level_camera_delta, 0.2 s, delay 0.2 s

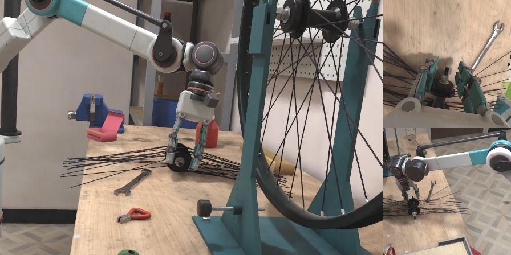R 1 225 959, -15 96 -23, -98 -18 -12, 48. Camera 275, 1 15 99, 100 -10 0

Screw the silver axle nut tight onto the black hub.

R489438519500500500500
